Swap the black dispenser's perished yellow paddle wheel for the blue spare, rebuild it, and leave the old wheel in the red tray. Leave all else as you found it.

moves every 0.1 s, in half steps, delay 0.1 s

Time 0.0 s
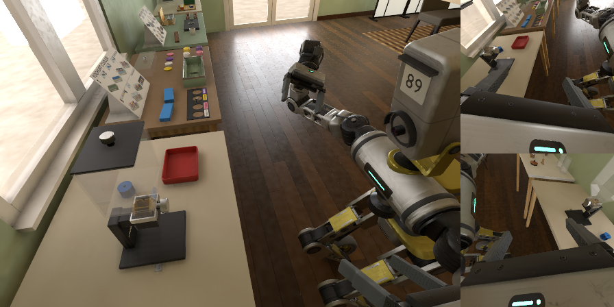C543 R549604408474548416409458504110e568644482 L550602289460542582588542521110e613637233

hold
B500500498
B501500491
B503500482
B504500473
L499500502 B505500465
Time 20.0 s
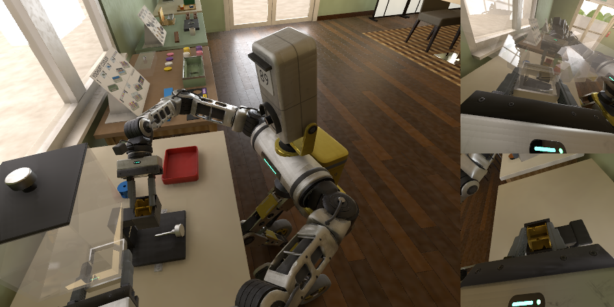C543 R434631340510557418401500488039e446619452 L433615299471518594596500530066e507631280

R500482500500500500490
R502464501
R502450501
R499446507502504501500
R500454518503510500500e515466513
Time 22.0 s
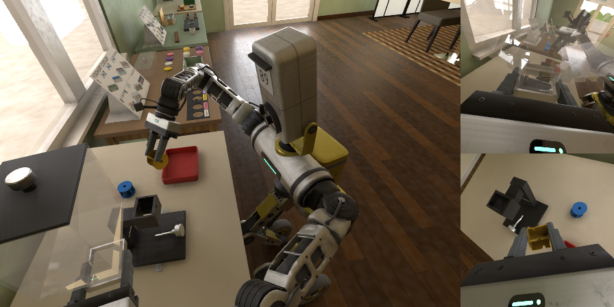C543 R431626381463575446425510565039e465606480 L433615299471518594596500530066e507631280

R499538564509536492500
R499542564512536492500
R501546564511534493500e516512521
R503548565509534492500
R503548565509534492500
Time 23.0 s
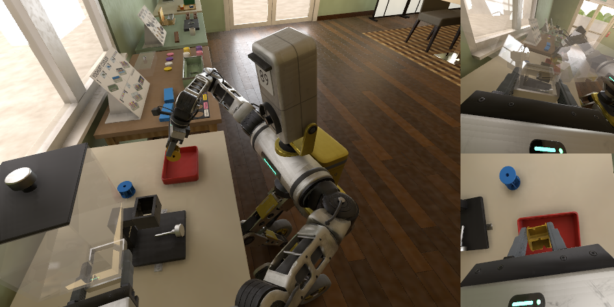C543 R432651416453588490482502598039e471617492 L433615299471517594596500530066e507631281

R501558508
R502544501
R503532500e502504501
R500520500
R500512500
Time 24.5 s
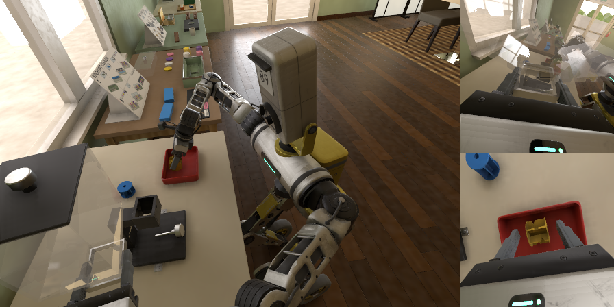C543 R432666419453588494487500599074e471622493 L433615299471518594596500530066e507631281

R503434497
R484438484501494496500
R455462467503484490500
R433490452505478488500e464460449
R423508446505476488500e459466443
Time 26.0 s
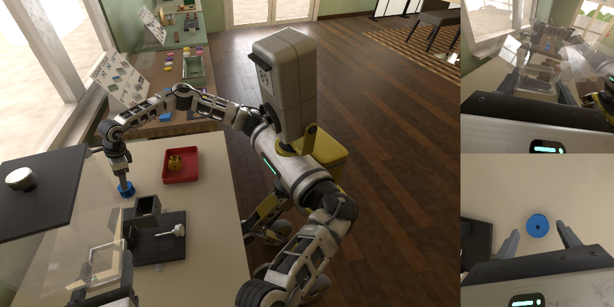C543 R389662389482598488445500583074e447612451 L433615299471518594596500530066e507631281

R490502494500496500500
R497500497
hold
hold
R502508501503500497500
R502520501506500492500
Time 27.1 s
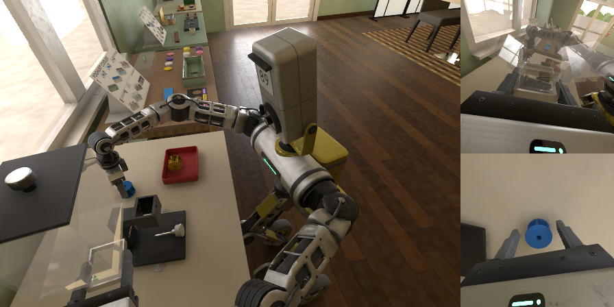C543 R388671387494600496442500582074e444617438 L433615299471518594596500530066e507631281

R502524501505500494500
R502518501
R500514500
hold
hold
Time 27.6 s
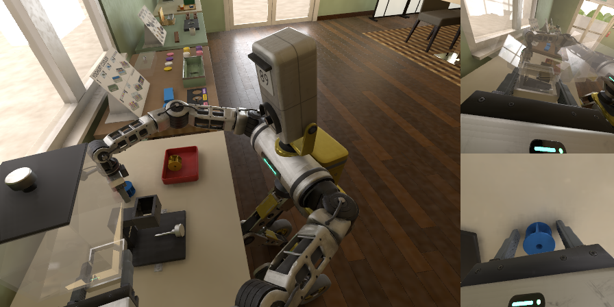C543 R388677387500600500442500582074e443621434 L433615299471518594596500530066e507631281

hold
hold
R502500501500500500460
R502500501500500500460
R500500500500500500460
R500498500500500500490
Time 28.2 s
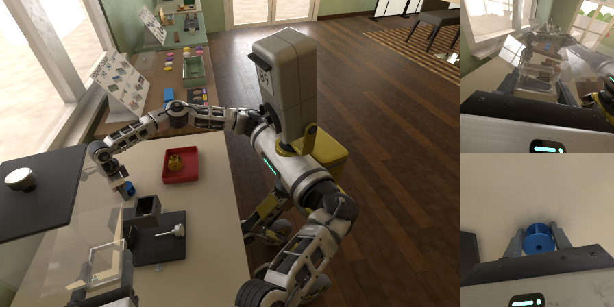C543 R388677387500600500442500582052e443621434 L433615299471518594596500530066e507631281

R500496500500500500490
R502482501497500503490
R504466501495500509500
R511444499489502517500
R518428494486504522500e520452561
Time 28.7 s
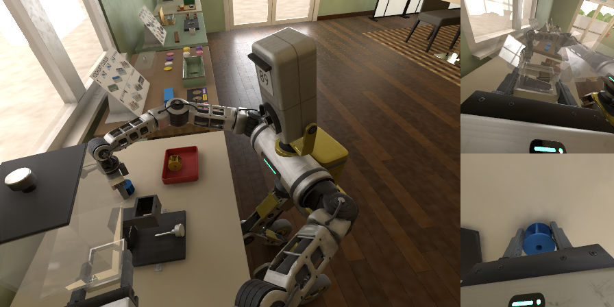C543 R389673387497600499442499582052e444619437 L433615299471517594596500530066e507631281

R530426483485506527500e524450559
R540436471484508528500e524456552
R545442465483510530500
R548440465484512531500
R548440465486512530500
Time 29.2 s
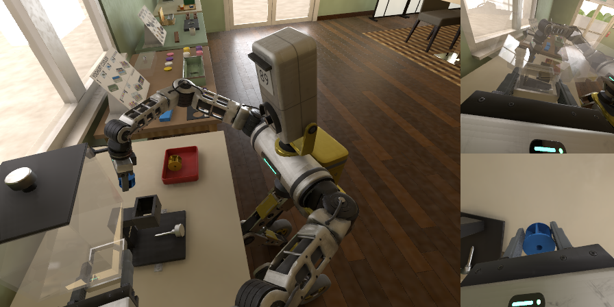C543 R397656382472595486448497586052e450607452 L433615299471518594596500529066e507631281

R547440466486512530500
R547440466486512530500
R550438466484512531500
R550438466484512531500
R548438467486512530500e530456483
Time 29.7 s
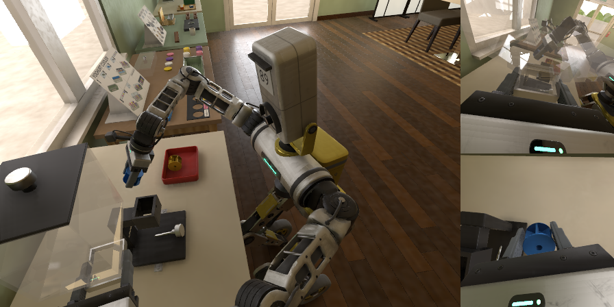C543 R409640373444580479459496591052e456597455 L433615299471517594596500529066e507631280

R547440466486514530500
R544444464487514531500
R539450460487512531500
R534456456489512532500
R528466451490512534500
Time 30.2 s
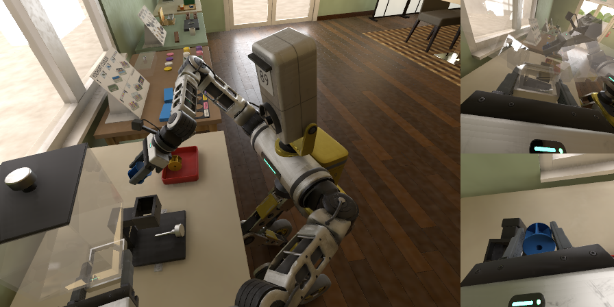C543 R420626364424561478470498595052e463586447 L433615299471518594596500530066e507631281

R523474444490512534500
R516484440490512534500e525480408
R512490439491512532500e527486403
R511494444494512529500
R509500452497510526500
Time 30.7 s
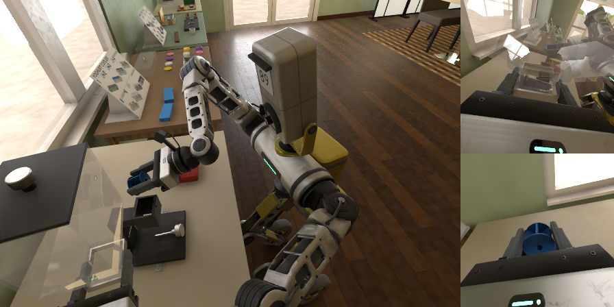C543 R427618348406530484483499598052e470580426 L433615299471518594596500530066e507631281

R506516471497504519500
R505530488498500512500
R501532498499500507500
R500524500
R500512500
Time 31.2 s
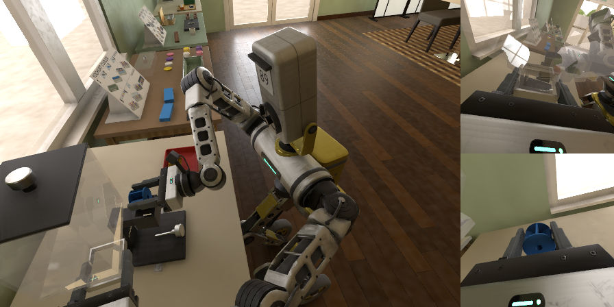C543 R428623341402515487487500599052e472583412 L433615299471518594596500530066e507631280

hold
hold
hold
R496500502499500502500
R492500504497500503500
R495502503498500509500
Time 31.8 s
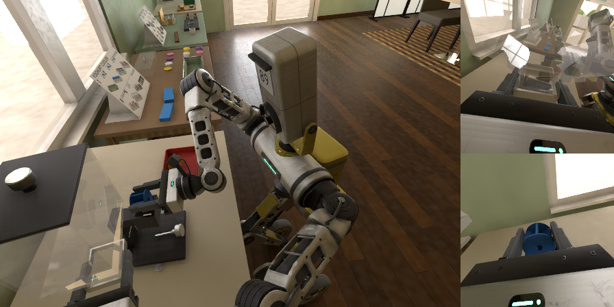C543 R428625341402514487487500599052e471583411 L433615299471518594596500530066e507631280

R500504500498500514500
R506512500499500517500
R506516502496500517500
R504522501498500512500
R503526500
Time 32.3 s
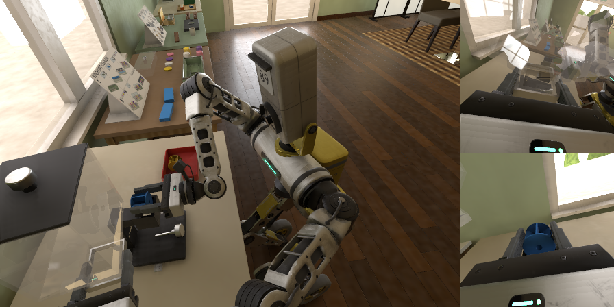C543 R428627342401503487487500599052e471585407 L433615299471518594596500530066e507631280

R502522501
R502514501
hold
hold
hold
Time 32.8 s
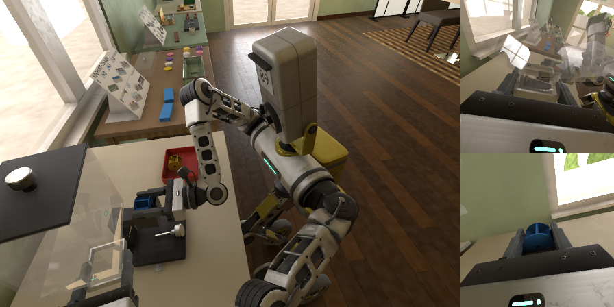C543 R428631342401500487487500599052e471587405 L433615299471518594596500530066e507631280

R503504500500500500510
R503504500500500500506e507498495
hold
hold
R510502501
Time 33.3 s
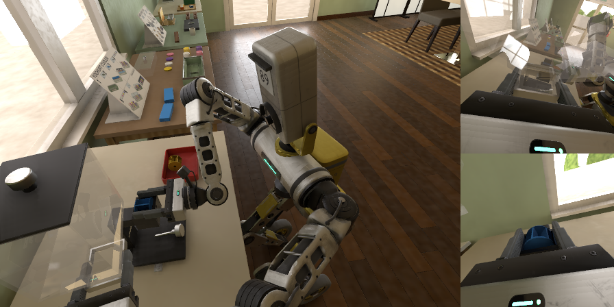C543 R428631342401499487487500599058e471587404 L433615299471518594596500530066e507631280

R524498502
R547496506500500497500
R568494510501500493500
R575506510501500483500
R569526508502500473500e511492499
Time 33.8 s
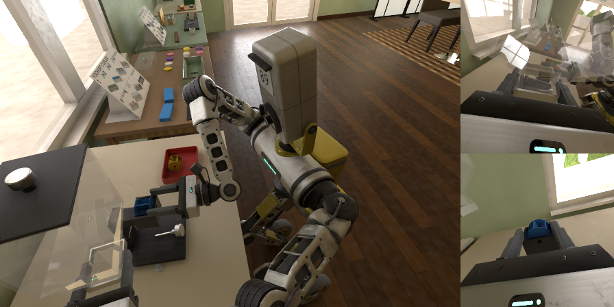C543 R439631343401504487487500599058e474585404 L433615299471517594596500529066e507631281

R559542508504500467500e517488499 L501498508
R555546507505500463500e511492499 L502498523502502501500
R547550506505500463500e493504502 L501498543502504501500
R536554504505500463500e479516503 L500500565500508500500
R522558502505500463500e469522506 L502500585500510500500
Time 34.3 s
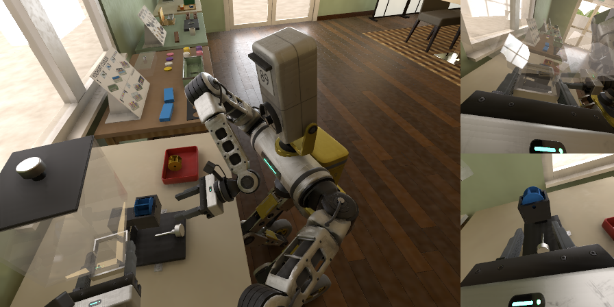C543 R454642345407534488487500599058e476583404 L433615305473517595596500528066e508634279

R509560502505502463500 L503500596502510501500
R502560501504500464500 L502500598502510501500
R497556500503500469500 L500500599503512500500
R497546500503500474500 L500502599502512501500
R498538499502500478500 L501506592502510501500
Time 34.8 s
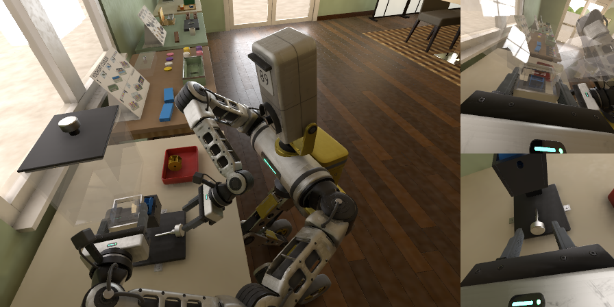C543 R456657345422562490487500599058e466591406 L433616331483517597598500518066e506642282

R498528499501500483500 L502518572502508501500
R497518500501500490500 L501538548
R500508500501500496500 L502550523500502500500
L500550506
L500540500
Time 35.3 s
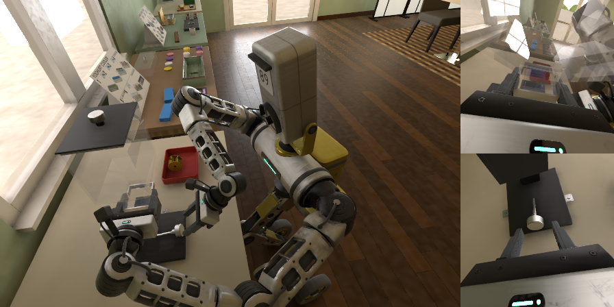C543 R455663345429570491488500599058e462595408 L433625345487517598599500513066e503648285

R500500500 L500534500
L500528500
L500522500
L500514500
hold
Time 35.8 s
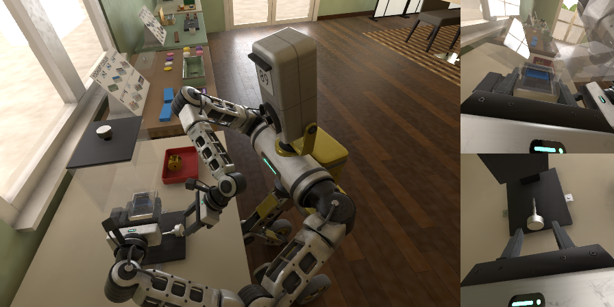C543 R455663345429570491488500599058e462595408 L433633345487517598599500513066e505654285

hold
hold
hold
R494508498500502500500 L503502500
R487516494501504498500 L502506501
R481522492501504498500 L500510500
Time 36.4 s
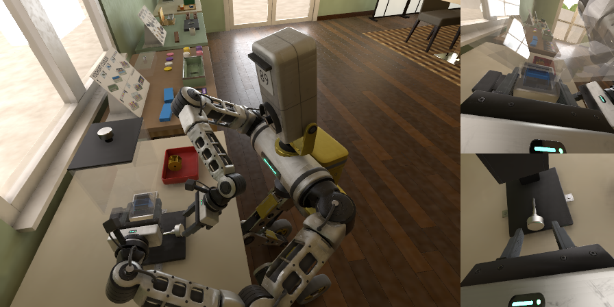C543 R454664345429570492489500599058e462595407 L433634345487518598599500513066e505654285

R478522492500504500500 L500510500
R478522495 L501506498
R483520496 L501504498
R487514497
R490508499 L502500501
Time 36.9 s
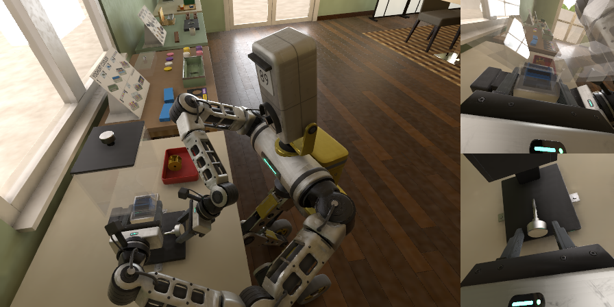C543 R449670343430571494491500600058e460599405 L433636345487517598599501513066e506656285

hold
R500500500
hold
hold
R500500500500500500460 L502502501498500499520
R500500500500500500460
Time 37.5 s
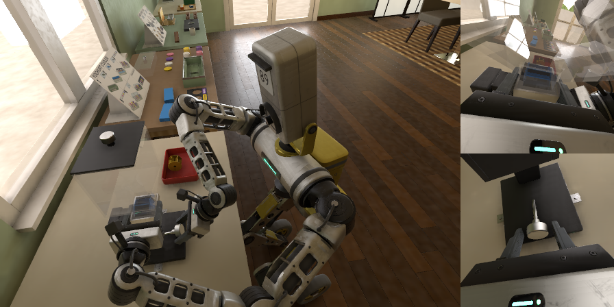C543 R448670343430571494491500600058e459600405 L433636345487517598599501513071e506656285

R500500500500500500460
R500500500500500500490
R502498501500500500490 L500500497
R506486502500500500490 L502498486
R516470503499500502500 L503496469
R543460508499498507500e524468499 L507494448
